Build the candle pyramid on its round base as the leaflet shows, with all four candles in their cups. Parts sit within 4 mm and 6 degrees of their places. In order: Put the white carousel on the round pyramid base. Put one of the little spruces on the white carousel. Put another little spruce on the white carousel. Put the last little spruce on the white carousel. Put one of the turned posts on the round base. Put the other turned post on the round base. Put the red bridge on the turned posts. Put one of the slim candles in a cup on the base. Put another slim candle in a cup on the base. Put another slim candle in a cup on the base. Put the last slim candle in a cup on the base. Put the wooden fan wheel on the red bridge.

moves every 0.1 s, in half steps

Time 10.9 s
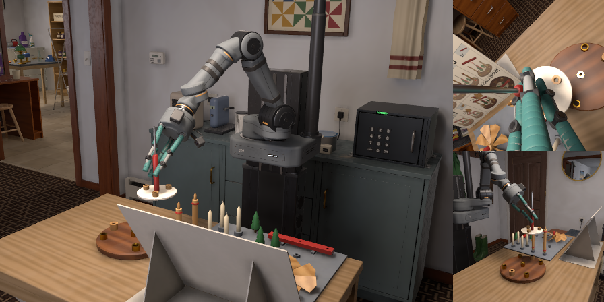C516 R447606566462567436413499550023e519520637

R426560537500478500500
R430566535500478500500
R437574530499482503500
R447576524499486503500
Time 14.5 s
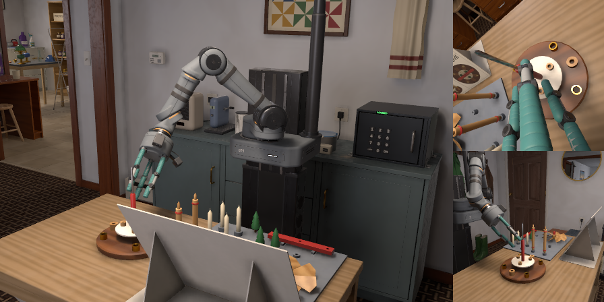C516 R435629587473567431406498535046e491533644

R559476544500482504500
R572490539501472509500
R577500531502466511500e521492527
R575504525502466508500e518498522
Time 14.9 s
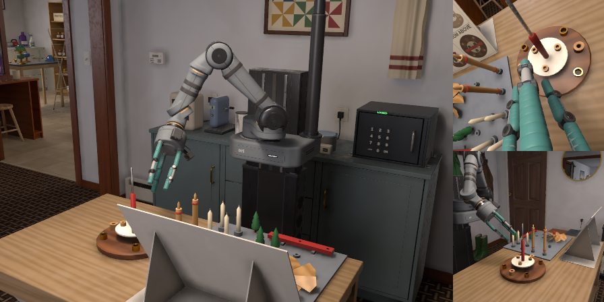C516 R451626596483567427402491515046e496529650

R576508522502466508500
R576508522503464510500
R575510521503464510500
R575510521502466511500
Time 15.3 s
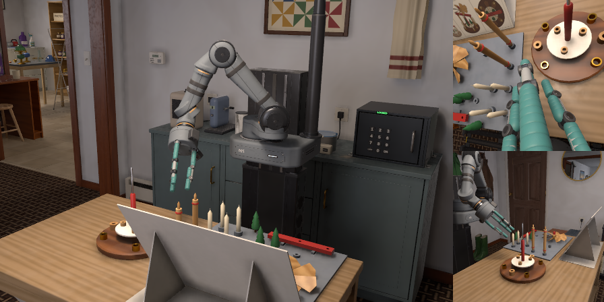C516 R466628601496567426402484490046e500528654

R577510520502466511500
R576508518503466510500
R574508519503466510500
R576510518503464510500
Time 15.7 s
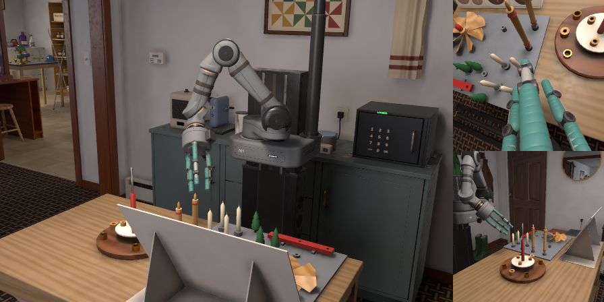C516 R483630605509569428409476466046e503527656

R575510516503466510500
R575512513502466508500
R577516508502466508500
R575520502503466510500
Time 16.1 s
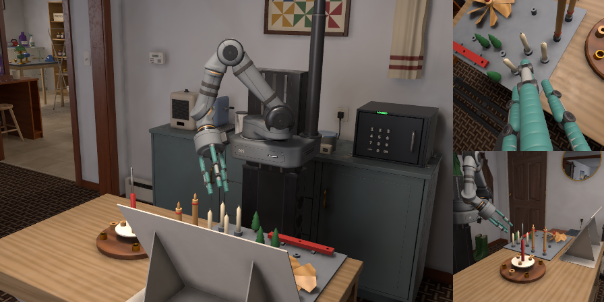C516 R499633607521571433422471444046e506526656

R575522497503466510500e526504485
R574524496503466510500
R577526492503470510500
R575528488502476508500
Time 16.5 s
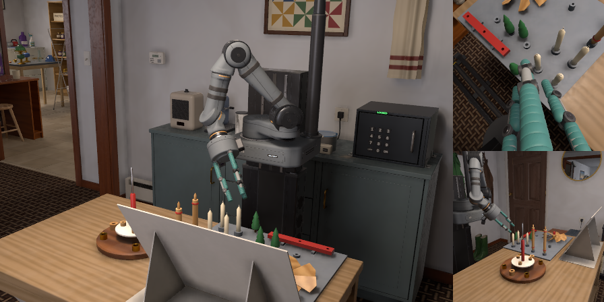C516 R515638606531574441440467427046e511528652

R562526487503484505500
R542520489
R520510495
R506504499500500500500
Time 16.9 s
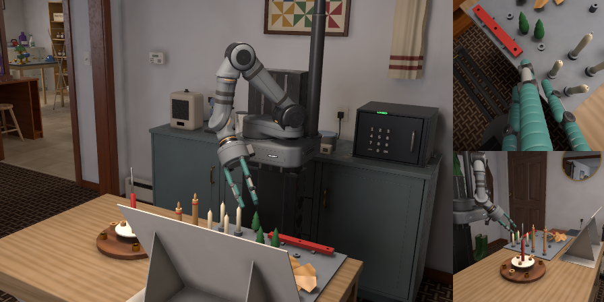C516 R523642604533576443444467424046e514529649

hold
hold
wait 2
R497500499
R497498499
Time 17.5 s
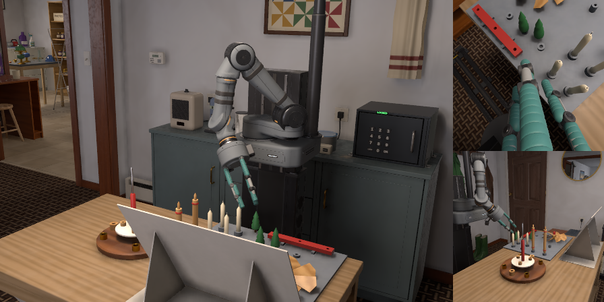C516 R523642604533576443444467424046e514529649

hold
R500500500
hold
hold
R507520491
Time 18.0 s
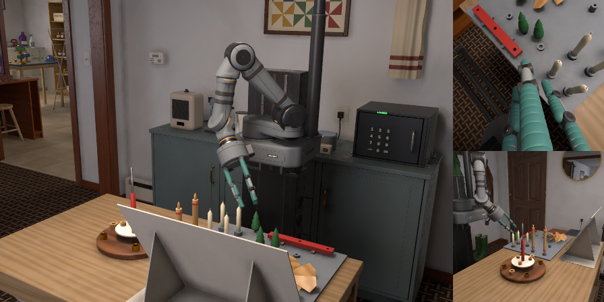C516 R522642603533576443444467424046e514529649

R515540482
R517548474
R518544471
R517536474
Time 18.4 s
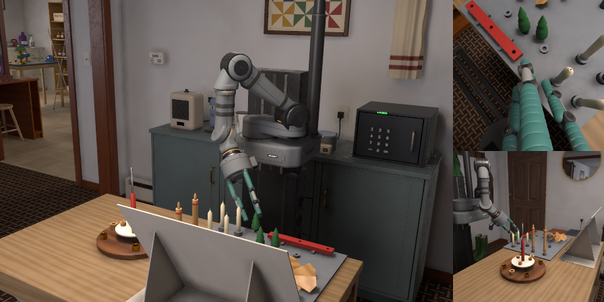C516 R526652597533575443444467424046e511537643

R514526480
R506514490
hold
hold
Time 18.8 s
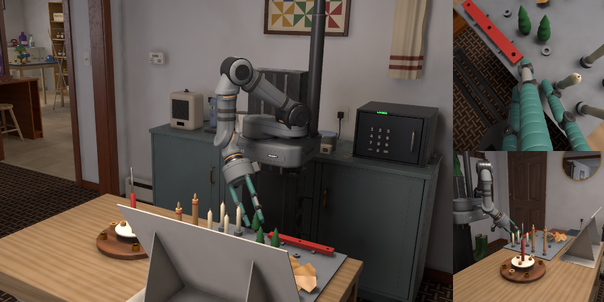C516 R528655596533575443444467424046e512541640

R500500500500500500469
hold
hold
hold
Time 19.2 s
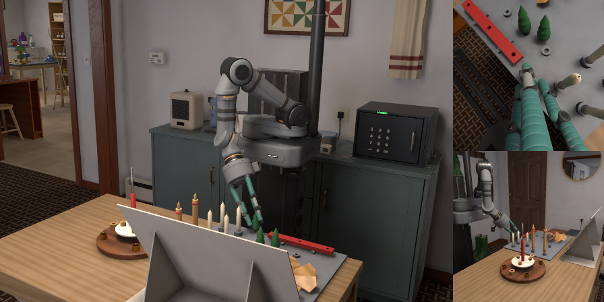C516 R528655595533575443444467424030e512541640

hold
hold
hold
hold
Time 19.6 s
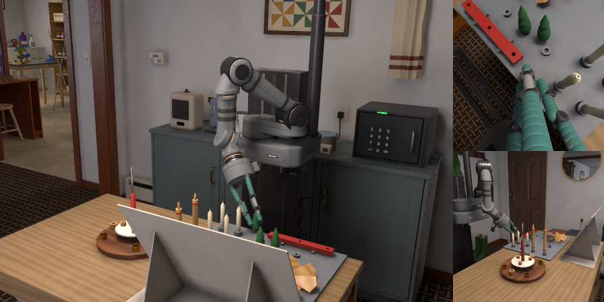C516 R528655596533575443444467424028e512541641

hold
hold
R498478501e515484510
R494454506
R478440522
